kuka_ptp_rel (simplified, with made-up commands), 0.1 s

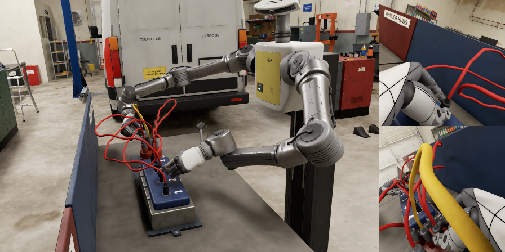R joints 63 45 -62 67 136 -59 -9, 681 -103 150, -57 59 -57, 74 67 -5, 4, tips 16 37 134, 18 65 136, 7 49 67, -11 47 60. L joints 33 61 -68 116 -23 -68 167, 658 260 145, 74 -44 -51, -57 -81 -13, 4, tips 16 -36 134, 17 -64 135, 8 -49 67, -11 -47 60. Torso joints 829. Base. Camera 809 1255 604, -24 -93 -29, -96 26 -5

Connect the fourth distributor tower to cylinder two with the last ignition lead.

R: PTP_REL {A1 -0.18, A2 -0.19, A3 0.01, A4 -0.27, A5 -0.04, A6 -0.02, A7 -0.27}
R: GRIP(0.0)
R: SET_thumb({thumb_x 0.5, thumb_y 3.6, thumb_z -2.5})
R: SET_index({index_x 0.7, index_y -2.9, index_z -2.5})
L: PTP_REL {A1 -1.00, A2 -0.59, A3 1.04, A4 -0.47, A5 -0.41, A6 0.47, A7 -0.62}
L: GRIP(0.0)
